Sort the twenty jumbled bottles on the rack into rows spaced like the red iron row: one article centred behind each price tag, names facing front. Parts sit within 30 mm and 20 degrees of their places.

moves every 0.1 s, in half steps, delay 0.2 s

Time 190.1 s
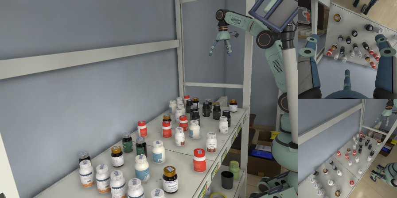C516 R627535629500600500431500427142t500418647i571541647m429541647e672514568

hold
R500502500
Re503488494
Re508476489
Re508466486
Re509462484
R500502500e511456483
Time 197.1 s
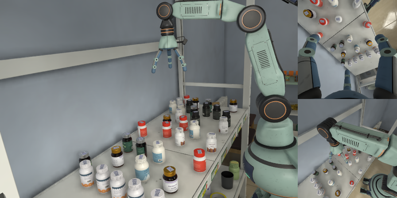C516 R522535499500600500488500401142t500418647i571541647m429541647e603490474

B503511510
B502507507
B501504504
hold
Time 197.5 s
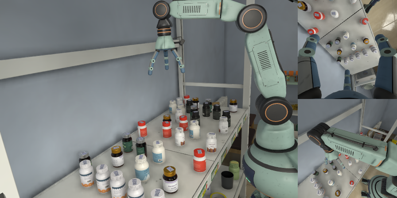C516 R519535489500600500492500400142t500418647i571541647m429541647e601490468

hold
R512512516500502500500t500503500i497498500m503498500
R522528534501506502500t500512500i490494500m510494500
R533542553502510503500i490494500m510494500
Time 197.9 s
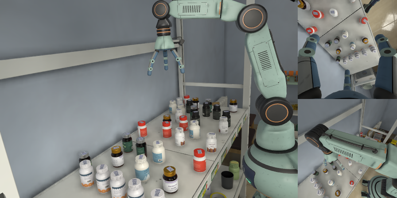C516 R519535490499600500492500400142t500418647i571541647m429541647e602490468

R544552565501514504500t500510499i491495499m509495499
R554562572501518504500t500507499i491495499m509495499
R560566577502520506500t500506500i490495500m510495500
R565566577503522505500t500505500i489494500m511494500
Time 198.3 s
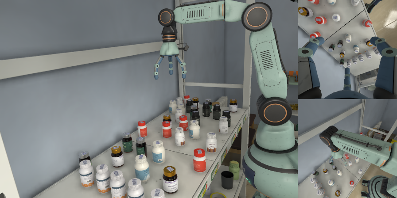C516 R528548504496600500481500402117t500433646i557533647m443533647e609488467

R570566573503524505500t500506500i489494500m511494500
R573566571502526506500t500507500i491494500m510494500
R577564570503528508500t500508500i496497500m504497500
R581562565503528508500t500509500i497498500m503498500
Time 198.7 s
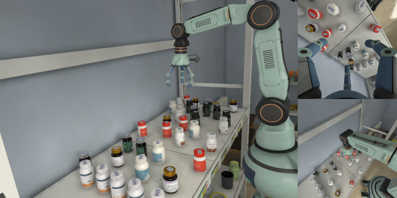C516 R541561519492600502466499406096t500439646i546527646m454527646e614487465

R586562562500528507500t500509500
R589560559500530507500t500501500i493496499m507496499
R591560555500530507500t500511499i480489496m520489496
R595558550501530509500t500506500i494497500m506497500
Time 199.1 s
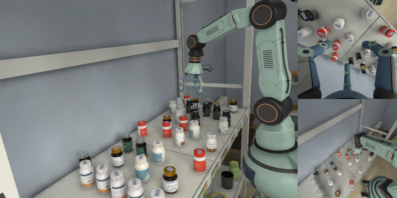C516 R561576536486599504445495417081t500450646i541524646m459524646e615487464

R599554545499530508500t500502500i506503501m494503501
R604552539499530508500
R604550536499528508500
R608548531499528508500i503502500m497502500
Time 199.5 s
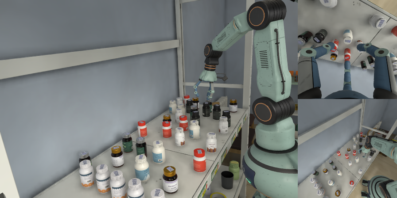C516 R582588546480598507428489432075t500453646i539522646m461522646e614487467

R610546527497526507500
R614542522497526507500
R615538516497524507500
R616534511497522507500
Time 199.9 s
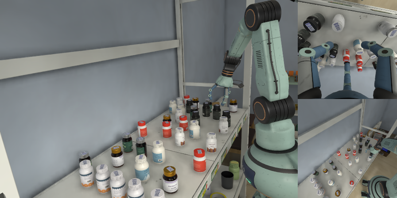C516 R606598553474596509416482448080t500452646i541524646m459524646e615488477

R615532506496520505500
R608526504496518505500
R596520500496514505500
R575514498497510502500
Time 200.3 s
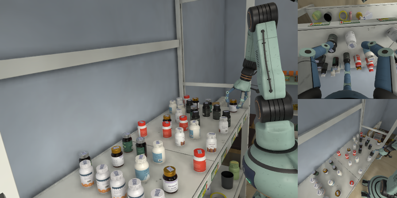C516 R628604555471595511411477461080t500452646i541524646m459524646e623490487

R555510498498508501500
R533504498
R517502500
hold
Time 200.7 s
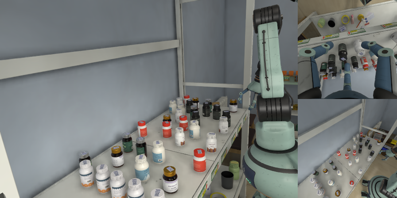C516 R643607555469594512409474468080t500452646i541524646m459524646e629491492

hold
hold
hold
R488500511498502497500t500505500i496498500m504498500
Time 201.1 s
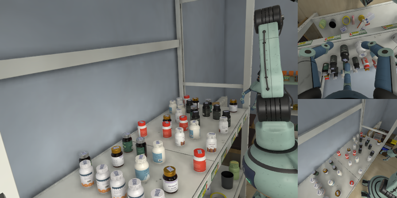C516 R645607555469594511409474468080t500452646i541524646m459524646e630491492

R473500524498502494500
R457500540495504489500t500505500i496498500m504498500
R445500554491506484500t500505500i496498500m504497500
R432500566489506478500i496498500m504497500
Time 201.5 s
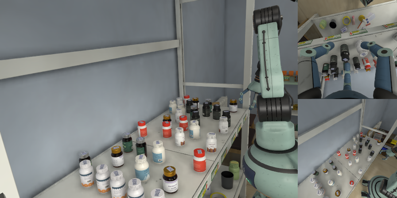C516 R641608558472596510408477469073t500456646i539522647m462522647e627492494

R425502571490508475500t500504499i494497499m505497499
R427510567491508477500t500513497i483490495m517491495
R437518560493508480500t500504499i495497499m505497499
R457524543495506486500t500497501i503502501m497502501
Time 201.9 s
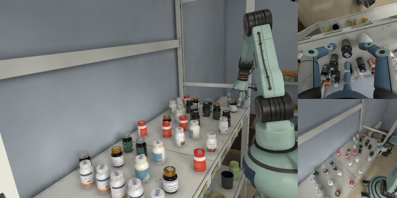C516 R626608572490599503403491476061t500461646i533520646m466519646e618495503

R473528527497504492500t500493502
R487522512499502496500
R495512503
hold
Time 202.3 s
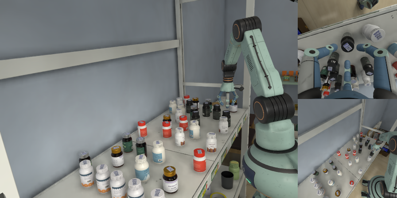C516 R617613580499600500402499479060t500462646i532519646m468519646e614500510

R500502500
hold
hold
R500510500
R500520503
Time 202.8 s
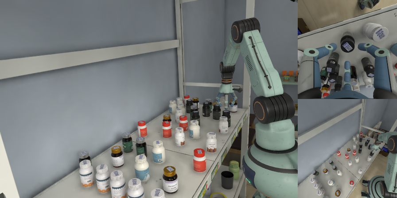C516 R617614580500600500402500479062t500461647i533520646m466519646e614500511

R498530504
R498536501t500506500i496497500m505497500
R500534500t500512500i490494500m510494500
R500526500t500502500i498499500m502499500
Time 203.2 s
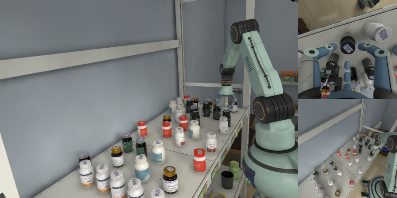C516 R617621581500600500402500479060t500462647i533519646m467519646e614502514

R500516500t500508498i490494497m510494497
R500512500t500502500i499499500m501499500
Rt500510498i489494497m511494497
R500502500t500515495i482489493m517491493
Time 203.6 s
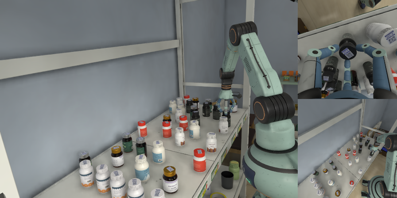C516 R617625581500600500402500479044t500470646i526515645m475515645e614504517

Rt500519492i476486488m522488489
R500498500
R500482500t500517493m520489490
R500466500i478486489
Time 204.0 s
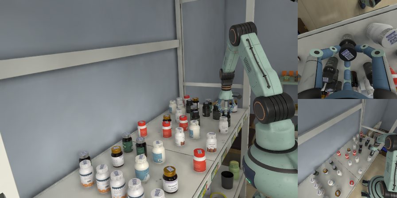C516 R617625581500600500402500479039t500473646i525515645m477513645e614504517

R500460500
R500462500
R500476500
R500490500
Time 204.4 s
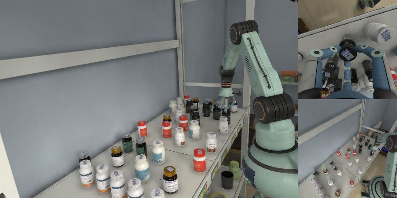C516 R617618581500600500402500479039t500473646i525515645m477513645e614501512

hold
hold
R497482500
R494460499
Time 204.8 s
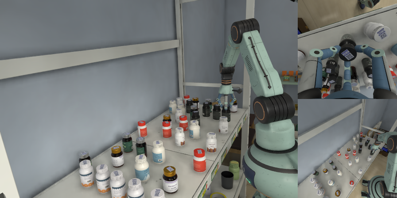C516 R617616581500600500402500479039t500473646i525515645m477513645e614501512

R482438498
R466422497
R439418494m520490490
R415420494
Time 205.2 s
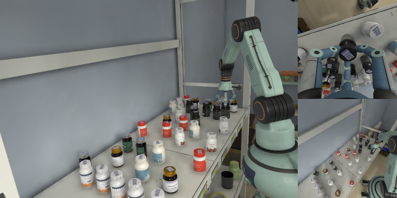C516 R614606580500600500402500479039t500473646i525515645m477513645e613497505

R398434492
R390450490
R384464489
R380472490498498501500
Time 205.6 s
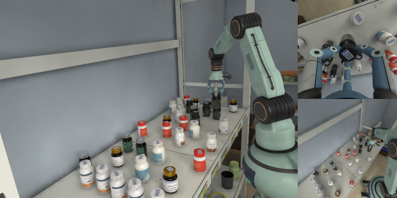C516 R594590578500600500402500479039t500473646i525515645m478513645e607495498

R377480490
R377488490
R377496490
R377502490i478485488m520491490
